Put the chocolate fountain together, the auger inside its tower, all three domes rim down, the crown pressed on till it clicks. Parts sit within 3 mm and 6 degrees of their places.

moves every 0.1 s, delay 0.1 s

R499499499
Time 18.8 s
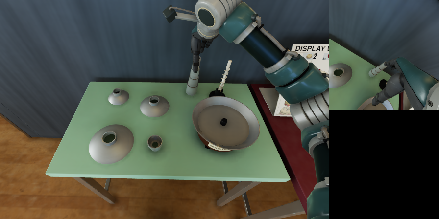C550 R526577373500600500508500600096t515488623i521606624m504606625r487607622l472604602e585564303 E505550

B500504503
B500514510
B500529520
B499543530
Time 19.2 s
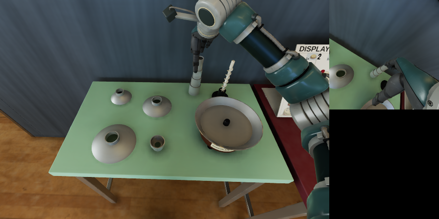C550 R526577373499600500508500600096t515488623i521606624m504606625r487607622l472604602e586564302 E505550

B499554537
B499560541
B499562543
B498560542
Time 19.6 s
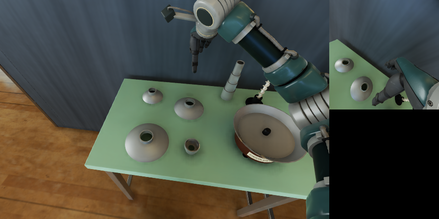C550 R526577373500600500508500600096t515488623i521606624m504606625r487607622l472604602e590564301 E505550

B498554538
B499545531
B499533523
B500519513
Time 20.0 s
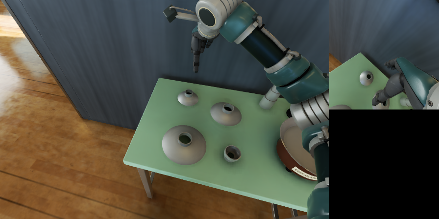C550 R527576373500600500508500600096t515488623i521606624m504606625r487607622l472604602e587564302 E505550

hold
hold
hold
hold
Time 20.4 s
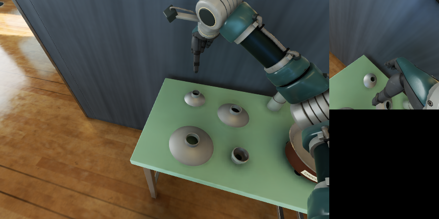C550 R527577373499600500508500600096t515488623i521606624m504606625r487607622l472604602e585564303 E505550

hold
hold
hold
hold
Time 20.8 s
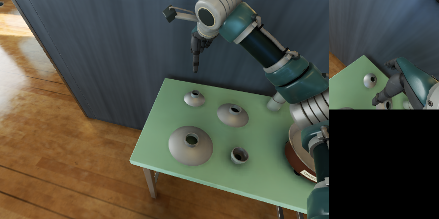C550 R526577373499600500508500600096t515488623i521606624m504606625r487607622l472604602e586564303 E505550

hold
E495500
E475502
E443505
E408508
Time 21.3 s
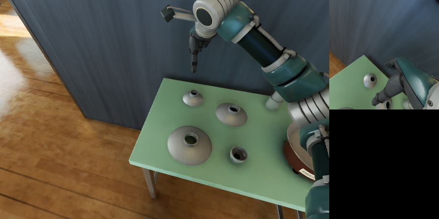C550 R519577374499600500503500600096t515488623i521606624m504606625r487607622l472604602e582564307 E502550

E383510
E373510
E381510
E405508
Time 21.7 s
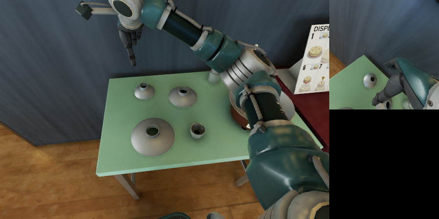C552 R462576370499600500463500593096t515488623i521606624m504606625r487607622l472604602e546563333 E478552

E441505
hold
hold
hold
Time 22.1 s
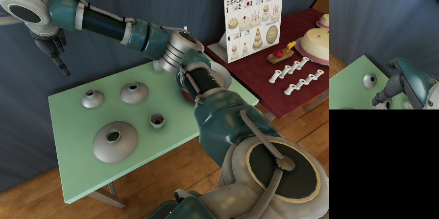C554 R419575350500600500435500576096t515488623i521606624m504606625r487607622l472604602e511563343 E459554

hold
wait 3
R500497498
R500492498e500493500
R500486499e500486500
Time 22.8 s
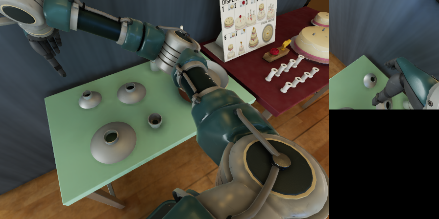C554 R419575350500600500434500575096t515488623i521606624m504606625r487607622l472604602e510562343 E459554

R500481499e500482500
R500478498e499480500
R500476498e499479500
R500477499e499480500
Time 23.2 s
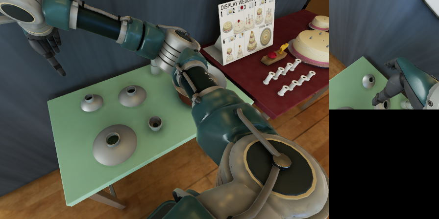C554 R419574350500600500434500575096t515488623i521606624m504606625r487607622l472604602e510561343 E459554

R500481499e500483500
R500483498e500484500
R499484498e501484500
R500482498e500483500
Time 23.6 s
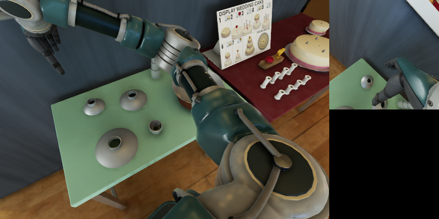C554 R419573350500600500434500575096t515488623i521606624m504606625r487607622l472604602e509562343 E459554

R500483498e500484500
R500484498e500485500
R500484499e500485500
R500484499e500485500
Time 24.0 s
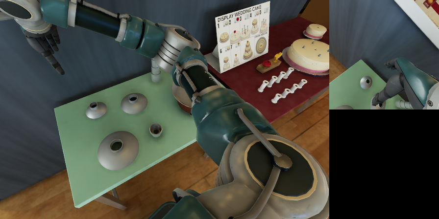C554 R419573349500600500434500575096t515488623i521606624m504606625r487607622l472604602e509561343 E459554

R500485499e501485500
R500483498e500484499
R500479498e500480500
R500480498e500481500
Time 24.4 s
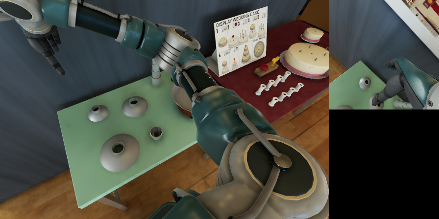C554 R419574350500600500434500575096t515488623i521606624m504606625r487607622l472604602e509561343 E459554

R500480499e500482500
R500482498e500483500
R499482498e500483500
R500482498e500483500
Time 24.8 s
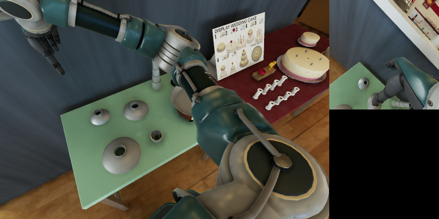C554 R419573349500600500434500575096t515488623i521606624m504606625r487607622l472604602e509561343 E459554

R500482498e500483500
R500483498e500484500
R500484498e500485500
R500485499e501485500
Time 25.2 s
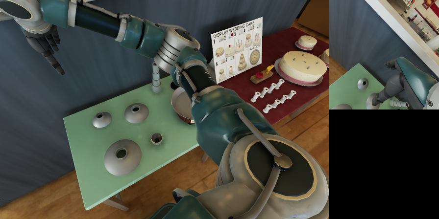C554 R419573350500600500434500575096t515488623i521606624m504606625r487607622l472604602e509561343 E459554

R500484498e501484500
R500486498e501485500
R500490498e502488500
Re502495500
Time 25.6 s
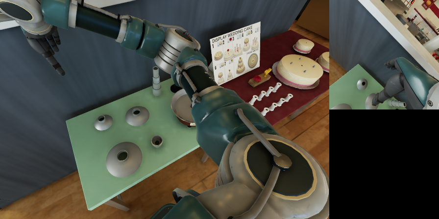C554 R419574349500600500434500575096t515488623i521606624m504606625r487607622l472604602e510562343 E459554

hold
hold
hold
hold
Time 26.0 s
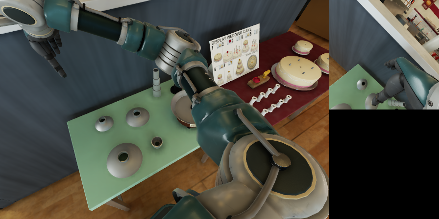C554 R419576350500600500434500575096t515488623i521606624m504606625r487607622l472604602e510563343 E459554

hold
Rr500499500
Ri501500500m501500500r500480501l501492504
Ri502500500m502500500r501448487l503463506
Ri502500500r502438457l507439486
Rr502461448l506448460
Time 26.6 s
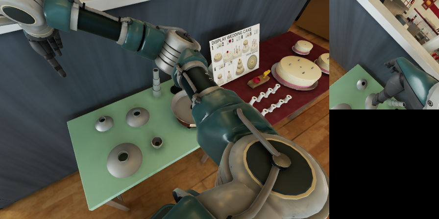C554 R419575350500600500434500575096t515488623i523605624m505606625r488565615l474577609e510563343 E459554

Rr502488463l504476456
Rr501499488l500497472
Rr500500498l500500492
R501500499t500502501i500494501m500497500r500500497l500501496
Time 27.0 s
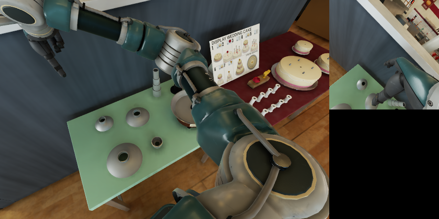C554 R419575349500600500434500575096t515488623i523606624m506606625r490540569l479539562e510563343 E459554

R506503505500502500500t500508501i500489501m500492500
R513508512500504500500t500511501i501486500m500488500
R522514522500506500500t500513501i501488500m500488500
R528519528500508500500t500512500i500488500m500488500
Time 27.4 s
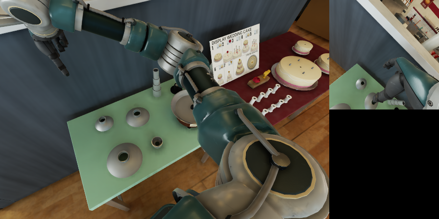C554 R421577352500600500436500577085t515496624i523594625m506598625r490540567l478539560e513564343 E459554

R532522533500509500500t500512500i500488500m500488500
R533523534500510500500t500511500i500495500m500488500
R534523535501510500500t500504500i500495500m500495500
R534523535501510499500t500503500m501495500
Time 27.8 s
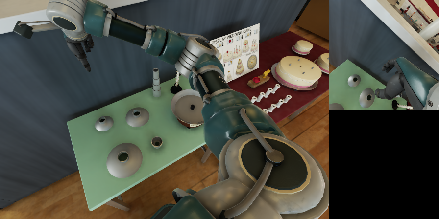C554 R436588368499600499448500586054t515512625i524580625m506581625r490540566l478539560e529570344 E459554

R534523535500510499500t500503500e528503499
R534523535500510500500t500504500m500497500
R534523535501510500500t500504500i500498500m500498500
R534522535501510500500t500513498i499493499m500493498r500500498l501500498
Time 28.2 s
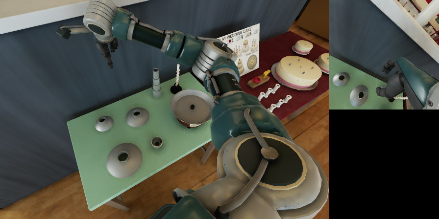C554 R450598384500600499461501592047t515515625i524577625m506577625r490540566l478539560e540572343 E459554

R534522535500510500500t500501500i500501500m500501500r500500499l500499500
R534523535500510500500i500503500m500502500
R534523535501510500500r500500501l500500501
R534523534501510499500t500497500
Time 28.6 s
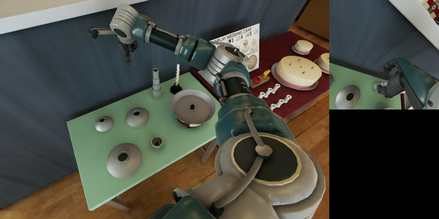C554 R465608400500600499475501597044t515518624i523577625m506577625r490540565l478539559e547574341 E459554

R534523534500510499500e507501498
R534523534500510500500
R532522533501511500500
R528525529501511500500
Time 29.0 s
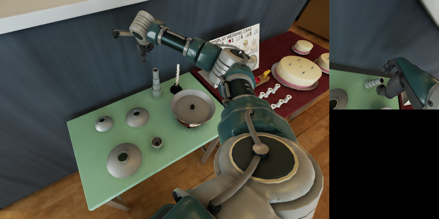C554 R477617413500600499488501599046t515516624i523577625m507577625r490540566l479539559e549575340 E459554

R521530522501507500500
R515534514
R509528507
R503520501
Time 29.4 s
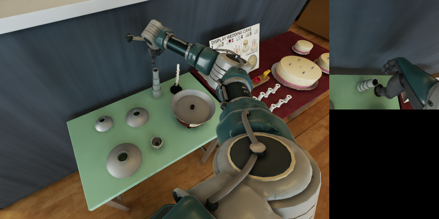C554 R488632424500600499499501600046t515516624i523577625m507577625r490540566l479539559e547580339 E459554

R500509499
hold
R500498498
hold
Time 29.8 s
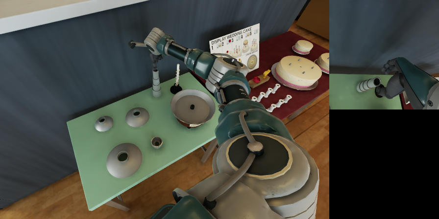C554 R488636425500600500499500600046t515516624i523577625m507577625r490540566l479539559e547581339 E459554

hold
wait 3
R500498497
hold
hold
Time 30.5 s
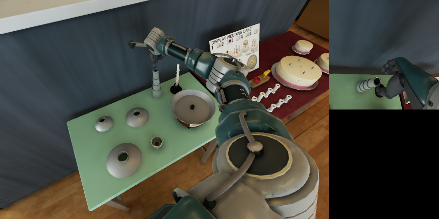C554 R488635424500600500499500600046t515516624i523577625m507577625r490540566l479539559e547581339 E459554

hold
R499507497
R499516496
R500524496
R500527497
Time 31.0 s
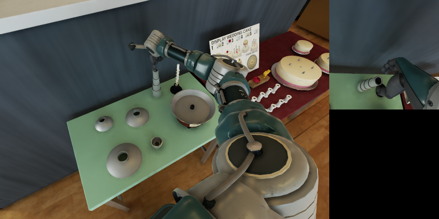C554 R488640424500600499499501600046t515516624i523577625m507577625r490540566l479539559e546583338 E459554

R499523497e493506498
R500517497t500503500i500498500m500498500
R500508498t500509500i500492500m500492500
R500504498t500512500i500489500m500489500
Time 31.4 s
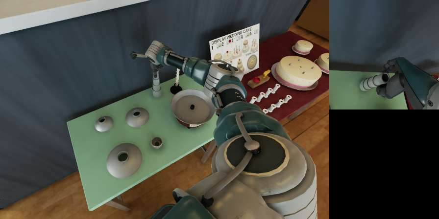C554 R488649423500600499499501600043t515518624i523576625m506576625r490540566l479539559e545585338 E459554

Rt500511500i500489500m500489500
R500500498t500501500i500499500m500499500
Rt501507498i500499499m500499499r500501498l500500499
Rt501516495i499495498m499495497r500500497l501500497
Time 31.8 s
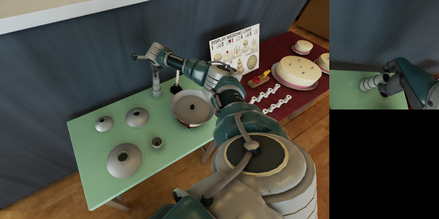C554 R488650424500600500499500600028t515525625i524568625m507568625r490540566l479539559e544586338 E459554

Rt502520493i499491497m499491496r500500497
Rt501517494i499490497r500500497l501500497
R500498498t501519494i499488497m500488496r500500497
R500496498m500489497r500500497l500500498
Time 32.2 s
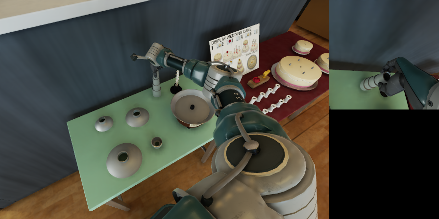C554 R488650423500600500499500600024t515529623i524568625m506568624r490540563l479539556e544586338 E459554

R500493498r500500497l500500498
R501488497l500501498
R503481496t502520494r500501497l500501498
R507474493
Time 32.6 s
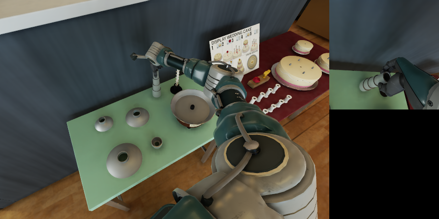C554 R488648423500600499499501600024t515528624i524567625m506567625r491540559l479540553e547584337 E459554

R511468490
R517465485500502500500r499501499l500501499
R522463481500503500500
R526463477500503500500
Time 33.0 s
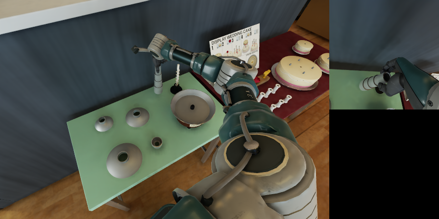C554 R494635418500600500500500600024t515528624i524567625m506567625r490541557l478541552e558579336 E459554

R530465473500504500500r500501499l500501499
R533467470500504500500
R535468469500504500500
R537469469499503500500
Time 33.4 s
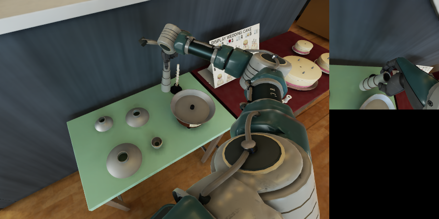C554 R507621407500600501506499600024t515528624i524567625m506567625r490542556l478542551e575569330 E459554

R537471469499503500500
R536474469499504500500
R536479469500505500500
R534488470500504500500
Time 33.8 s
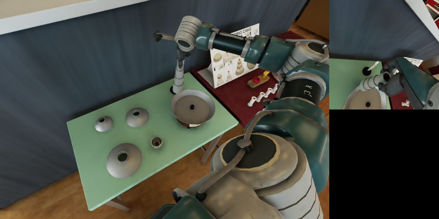C554 R520612397500600500510500600024t515528624i524567625m506567625r490542556l478542551e587558323 E459554

R531498473499504500500
R526509477499503500500e516477479
R521516482
R515520487
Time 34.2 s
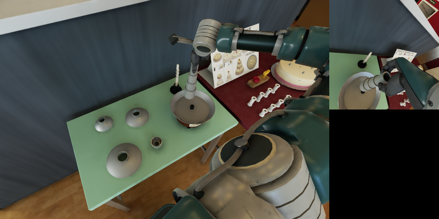C554 R534612385500600500516500599024t515528624i524567625m506567625r490542556l478542551e597543312 E459554

R510522490
R505519494
R502514497
R500508498
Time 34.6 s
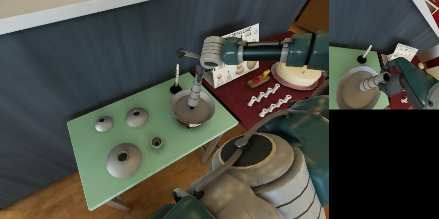C554 R538621382500600500516500599024t515528624i524567625m506567625r490542556l478542551e598542311 E459554

R500504498
hold
hold
hold
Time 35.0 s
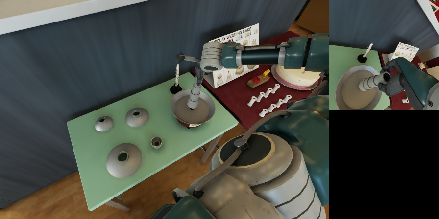C554 R538623382500600500516500599024t515528624i524567625m506567625r490542556l478542551e597542311 E459554

hold
hold
R499499498
R498501498t503520494i497489497r500501500
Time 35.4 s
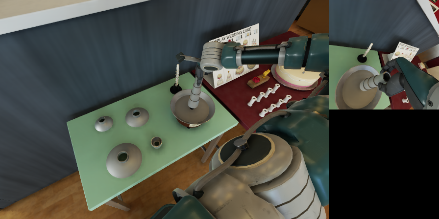C554 R538623382500600500516500599024t515528624i524567625m506567625r490542556l478542551e597542312 E459554

R498503497
R499503498
R500502498
R500502498
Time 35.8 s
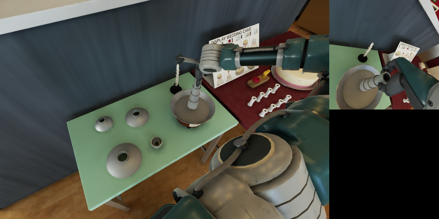C554 R538625382500600500516500599024t516528624i523567625m506567625r490543556l478542551e597543312 E459554

R500503498
R500503499
R499503499
R499504498
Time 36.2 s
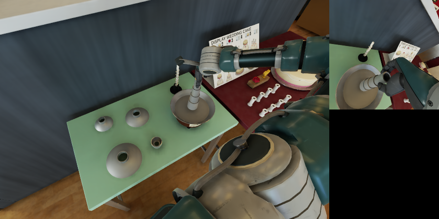C554 R538627382500600500516500599024t516528624i523567625m506567625r490543556l478542551e597544313 E459554

R500504498
R500504498
R500503498
R500503498
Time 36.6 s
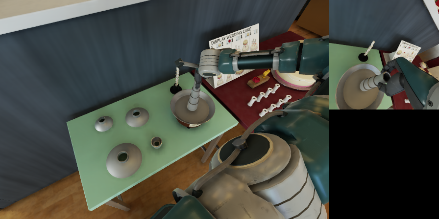C554 R538630382500600500516500599024t516528624i523567625m506567625r490543556l478542551e596545313 E459554

R500503499t500517495i499491498m500491497
R500503499t500507498i500496499m500496498
Rt500499500i500501500m500501500
hold
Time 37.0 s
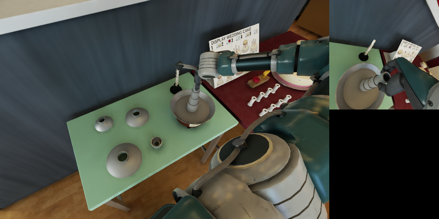C554 R538632382500600500516500599025t516527624i523567625m506567625r490543556l478542551e596546314 E459554

Rt500499500i500502500m500502500
Rt500499500i500502500m500502500
Rt500496500i500504500m500505500
Rt500491500i500508500m500508500r500499502l500499501
R499500498i500506500r500498506l501498505
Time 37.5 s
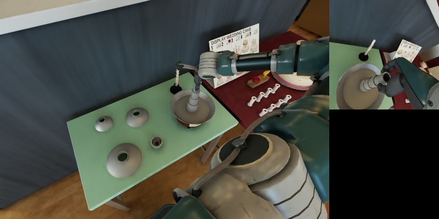C554 R538632382500600500516500599034t516523624i523572625m506572625r490543556l478542551e596546314 E459554

Rt500495500r500499504l500498504
R500499498i501501500r500497504l501498505
R500492498r500498504l500499504
R500483498l501500504
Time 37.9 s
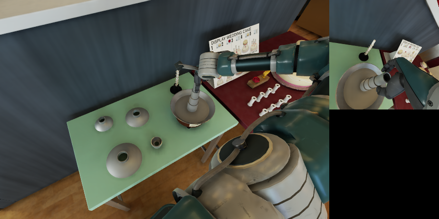C554 R538632382500600500516500599046t515516624i524577625m506577625r490540562l479539556e596545314 E459554

R500470499
R499461501t500502500i500499500m500499500r500501502
R495461511t500507500i500495500m500493500
R490468524500498500500t500510500
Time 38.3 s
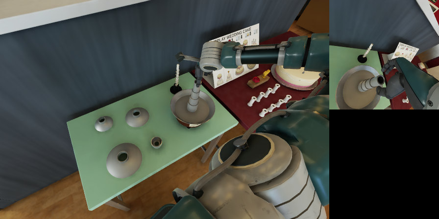C554 R537618383500600500516500599044t515517624i524576625m506576625r490540565l479539559e597542312 E459554

R485484536500496500500t500504500i500495500
R483500544500495500500t500503500i500495500m501496500
R482510546500495500500t499500500i500498500m501500500
R482511546500496500500t500505499i499499499m500498499l500500499
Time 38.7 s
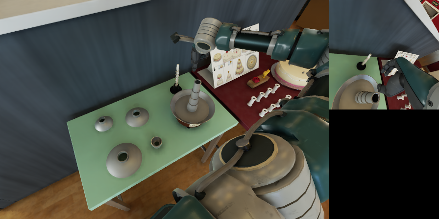C554 R531614399500600499510501599030t515524624i524569625m506569625r490540566l479540560e590554321 E459554

R482511545501496500500t499500500i500499500m500499500l500499500
R482511544501495500500t500501500m500499500
R483514544501495499500t501509498i500495499m500496499r500500498l500500499e460527523
R484517542501495499500t500499500i500500501m500500501r499500500l500501500e458522521
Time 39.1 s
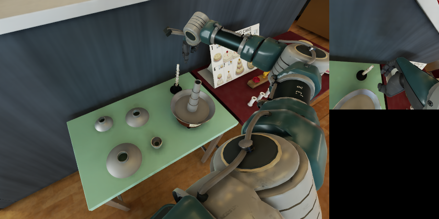C554 R524619419499600498503502600027t515526624i524568625m506568625r490540566l479539560e575568331 E459554

R487523533502496500500t500502500i500499500m500499500
R492528522t499496502i500501501m500501501r500500501l500500501
R497526510t500498501
R499520503
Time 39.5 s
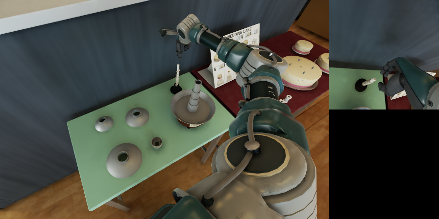C554 R519628431499600499499501600024t515528624i524567625m506567625r490540566l478540559e565573335 E459554

R500510499
R500503498
hold
hold
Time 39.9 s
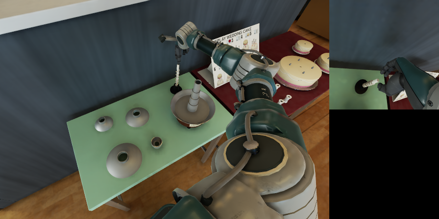C554 R519633432500600500499500600026t515526625i524567626m506567625r490540566l478539560e563575336 E459554

hold
R500505499
R500511499
R500516498
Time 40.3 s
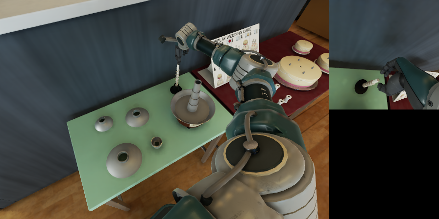C554 R519636433500600500499500600026t515526625i524567626m506567625r490540566l478539560e562577336 E459554

R501517498
R500514499
R500510499t500504500i500496500m500497500
R500506498t500506500i500494500m500495500
